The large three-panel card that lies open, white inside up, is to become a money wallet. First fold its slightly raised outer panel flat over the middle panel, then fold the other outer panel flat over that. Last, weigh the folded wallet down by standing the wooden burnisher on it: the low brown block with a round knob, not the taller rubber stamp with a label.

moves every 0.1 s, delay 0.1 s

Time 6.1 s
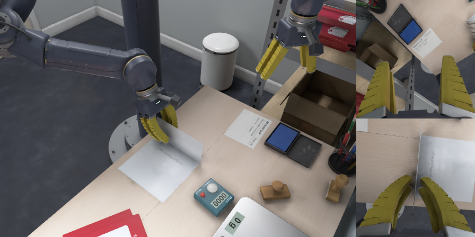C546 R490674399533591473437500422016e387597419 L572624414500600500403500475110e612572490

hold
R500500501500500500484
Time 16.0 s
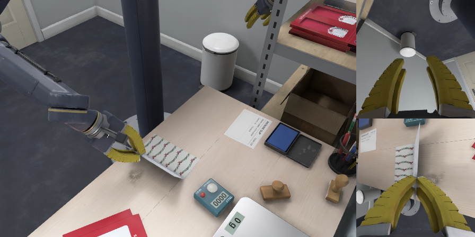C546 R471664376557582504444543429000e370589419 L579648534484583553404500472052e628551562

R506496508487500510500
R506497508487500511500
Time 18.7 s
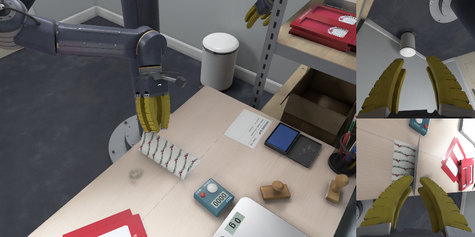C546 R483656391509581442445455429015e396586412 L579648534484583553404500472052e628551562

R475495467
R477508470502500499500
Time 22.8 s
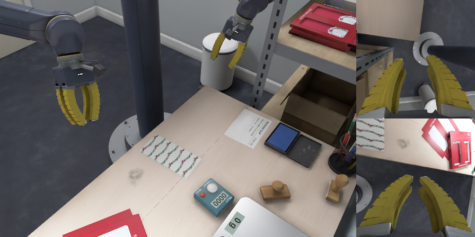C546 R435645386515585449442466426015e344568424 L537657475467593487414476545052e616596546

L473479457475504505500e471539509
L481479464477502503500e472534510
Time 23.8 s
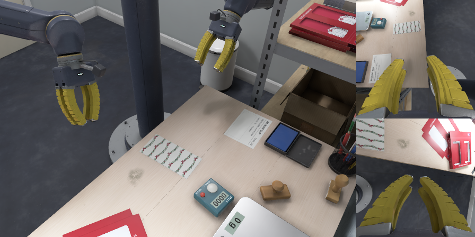C546 R435645386515585449442466426015e344568424 L523642448459570441418500557052e595621551

L508503478500492500500
L516504457500484500500
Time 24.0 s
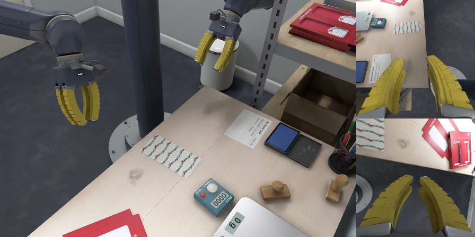C546 R435645386515585449442466426015e344568424 L523642448459570441418500557052e595622551

L520505447500481500500
L521505447500480500500e469523466
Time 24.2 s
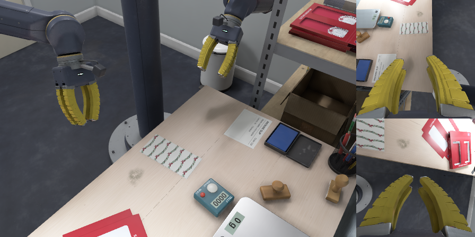C546 R435645386514585449442466426015e344568423 L526643439466570437412500547052e591626546

L521506447500480499500e466523465
L520506447500480499500
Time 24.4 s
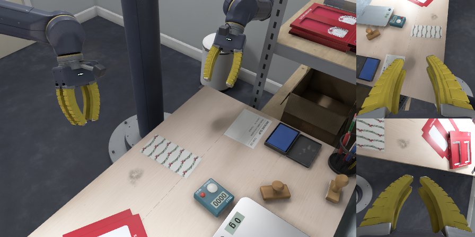C546 R435645386514585449442466426015e344568423 L531645427475570433406499534052e585630538

L521506447500480499500
L521505447500479500500
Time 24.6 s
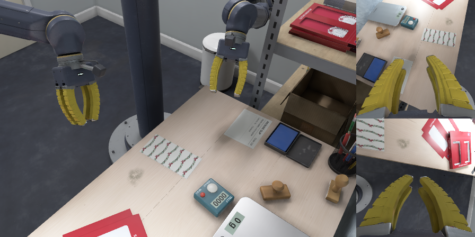C546 R435645386514585449442466426015e345568423 L535646416485570430402499520052e578634530

L521505447500479500500
L521506448500480499500
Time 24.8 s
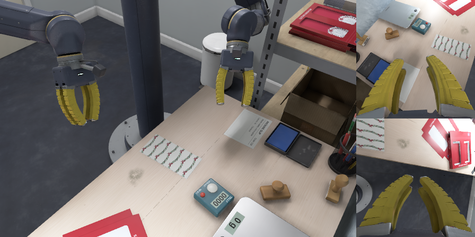C546 R435645386514585449442466426015e344568423 L539647404495570429400499506052e571637521

L521506448500480499500
L521506448500480499500
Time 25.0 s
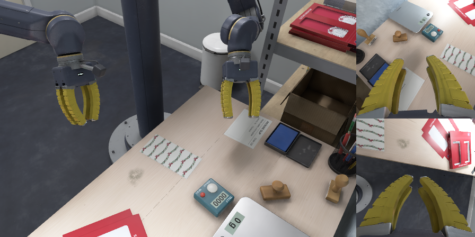C546 R435645386514585449442466426015e345568423 L544649393506571429400499491052e564638512

L522507448500479499500
L522508449500480499500
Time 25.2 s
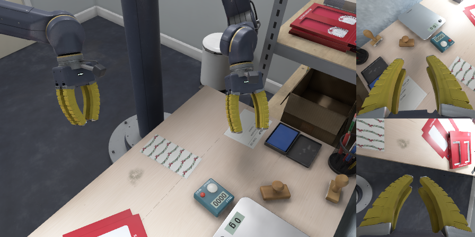C546 R435645386514585449442466426015e345568423 L548650382516571431403499477052e557637502

L522510451500480499500e477480451
L522513455500481499500e481477454
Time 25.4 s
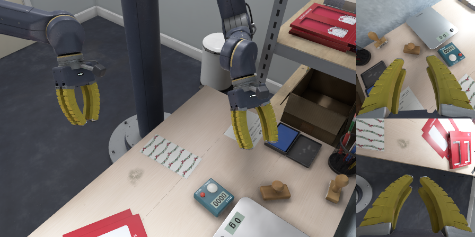C546 R435645386514585449442466426015e345568423 L553652370526571435407500463052e551634491

L517511469499486499500e487482468
L510507486499493500500
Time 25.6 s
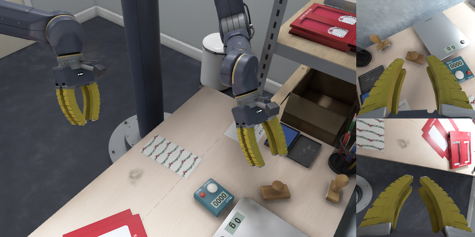C546 R435645386514585449442466426015e345568423 L558655360535571439413500450052e546629481

R500500501 L505503496500497500500
hold
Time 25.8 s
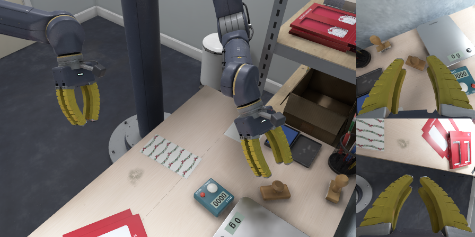C546 R435645386514585449442466426015e344568423 L560656357539571441417500445052e545626477

hold
hold
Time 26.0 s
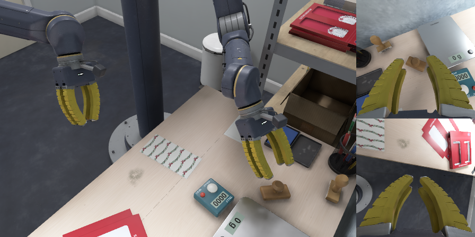C546 R435645386515585449442466426015e344568424 L560656356540571442417500444052e545626476

hold
hold
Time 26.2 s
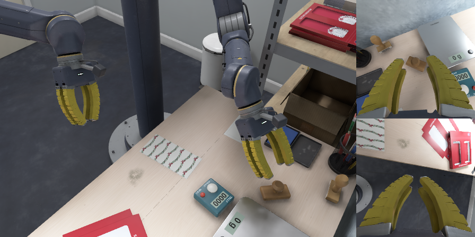C546 R435645386515585449442466426015e344568424 L560656356540571442417500444052e545626476

L508514490
L514527480
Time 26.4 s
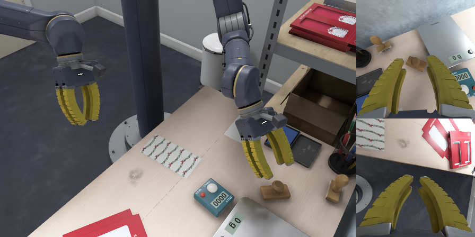C546 R435645386515585449442466426015e344568424 L560657356539571441417500444052e545626476

L514527481
L508518488
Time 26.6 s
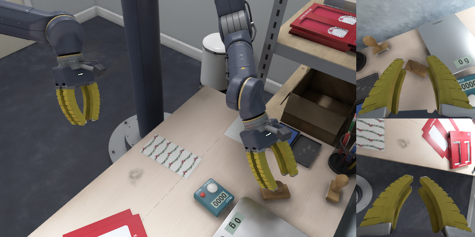C546 R435645386514585449442466426015e344568424 L564664351540571442417500444052e545623473

L504509495
hold
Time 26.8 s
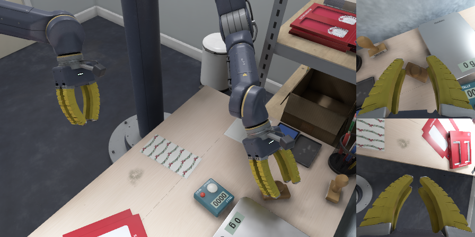C546 R435645386514585449442466426015e344568424 L566667349540571442417500444052e546620470

L500500500
L500500499499500500460
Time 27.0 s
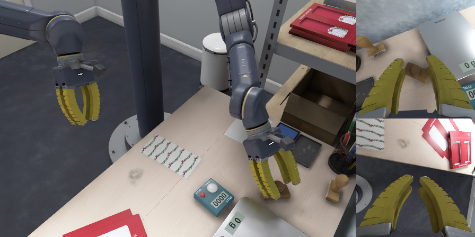C546 R435645386515585449442466426015e344568424 L566667349540571442417500444052e546620470

L500500499500500500460
L500500501500500500460
